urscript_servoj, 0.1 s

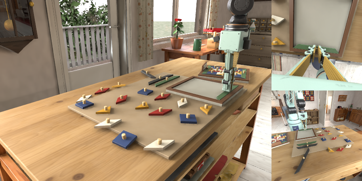R joints -25 26 144 0 10 26, 438 192 887, 0 0 -100, -1 -100 0, 11. Torso joints 84. Camera 152 1123 1198, 63 -70 -35, -75 -67 -2
servoj([-0.4408, 0.4455, 2.5144, -0.0060, 0.1790, 0.4602])
rq_move(240)
set_torso([0.084])

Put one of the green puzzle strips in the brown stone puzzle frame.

servoj([-0.4424, 0.4490, 2.5170, -0.0062, 0.1730, 0.4619])
rq_move(225)
